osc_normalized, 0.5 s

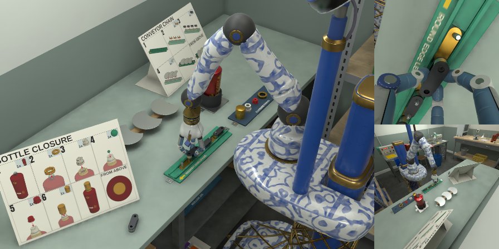R 389 121 44, -1 0 -100, 100 -6 -1, 19, tips 0 -20 146, 13 10 145, -14 10 146. Base. Camera -360 1182 1253, 45 -62 -64, -81 -59 0

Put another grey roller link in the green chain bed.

[0.000, 0.001, -0.065, 0.000, 0.000, 0.000, 0.93, 0.000, 0.000, 0.000, 0.000, 0.000, 0.000, 0.000, 0.000, 0.000, 0.000, 0.000, 0.000]
